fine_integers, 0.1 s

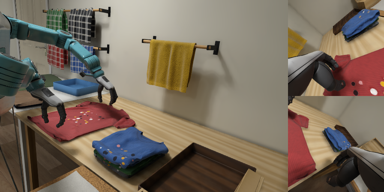R 364 -43 115, -3 1 -100, 94 -33 -3, 45, tips 15 17 124, 21 77 126, 4 77 125. L 536 258 109, -2 1 -100, -93 37 3, 45, tips 15 -17 124, 21 -77 125, 4 -77 125. Base. Camera 641 -785 462, 9 95 -28, 99 -7 8
36400,-4315,11468,-25393,-18102,282,4495,1512,1708,12417,2109,7695,12578,414,7710,12541,53626,25797,10925,17542,-25891,-367,4540,1496,-1671,12417,2112,-7706,12540,413,-7717,12537,0,0,0

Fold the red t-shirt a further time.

35728,-2266,11006,-25727,-17833,62,4501,1502,1724,12417,2106,7708,12578,419,7637,12535,55772,27974,10267,17472,-26023,-186,4564,1526,-1714,12416,2107,-7728,12540,419,-7640,12530,-2,1,-1
